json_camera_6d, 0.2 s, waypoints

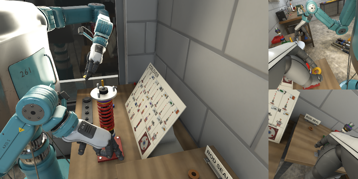R -94 183 492, 2 78 62, 99 8 -14, 72, tips 15 -12 123, 16 105 124, 6 44 74. L -199 -59 731, -44 84 32, -33 -49 81, 10, tips 15 -28 125, 15 -62 126, 6 -45 62. Base. Camera 1329, 0 -86 -51
{"right": {"position": [-0.094, 0.183, 0.492], "rotation": [0.161, -0.619, 0.769, 0.987, 0.083, -0.140], "gripper": 0.072, "thumb": [0.015, -0.012, 0.123], "index": [0.016, 0.105, 0.124], "middle": [0.006, 0.044, 0.074]}, "left": {"position": [-0.199, -0.059, 0.731], "rotation": [-0.833, -0.254, -0.491, -0.329, -0.487, 0.809], "gripper": 0.010, "thumb": [0.015, -0.028, 0.125], "index": [0.015, -0.062, 0.126], "middle": [0.006, -0.045, 0.062]}, "base": [0.000, 0.000, 0.000]}

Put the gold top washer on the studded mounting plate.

{"right": {"position": [-0.094, 0.183, 0.492], "rotation": [0.161, -0.619, 0.769, 0.987, 0.083, -0.140], "gripper": 0.072, "thumb": [0.015, -0.012, 0.123], "index": [0.016, 0.106, 0.124], "middle": [0.006, 0.044, 0.074]}, "left": {"position": [-0.176, -0.074, 0.684], "rotation": [-0.791, -0.209, -0.575, -0.442, -0.456, 0.773], "gripper": 0.000, "thumb": [0.016, -0.042, 0.121], "index": [0.017, -0.048, 0.122], "middle": [0.006, -0.045, 0.062]}, "base": [0.000, 0.000, 0.000]}
